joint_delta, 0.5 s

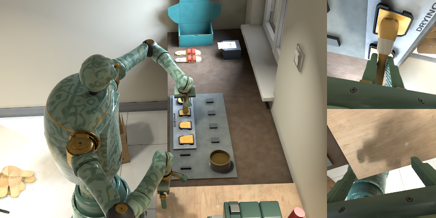R joints 91 56 -91 129 113 -104 106, 395 -221 868, -1 -1 -100, 0 -100 1, 110. L joints 101 63 -106 115 111 -124 12, 443 401 873, -3 47 -88, -100 -9 -1, 17. Torso joints 259. Base. Camera 565 -1159 2171, -12 75 -66, 99 10 -7

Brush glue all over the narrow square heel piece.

L505566489577495485520483 B500500500
